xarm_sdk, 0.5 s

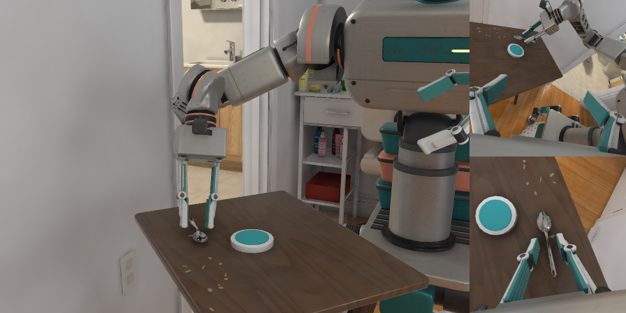R 616 -363 768, 38 15 -91, 63 -76 14, 37. L 501 19 973, -11 -85 -52, -90 -13 41, 144. Camera 1378 94 1133, -87 -42 -26, -44 90 -1
right.set_servo_cartesian([615.8, -362.8, 768.1, 171.3, -22.7, 43.1])
right.set_gripper_position(218)
left.set_servo_cartesian([501.1, 18.7, 973.0, 141.8, -48.9, -51.1])
left.set_gripper_position(850)

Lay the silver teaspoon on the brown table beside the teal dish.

right.set_servo_cartesian([590.3, -372.8, 864.5, 171.2, -22.6, 43.1])
right.set_gripper_position(323)
left.set_servo_cartesian([500.9, 18.8, 973.2, 141.8, -48.9, -51.1])
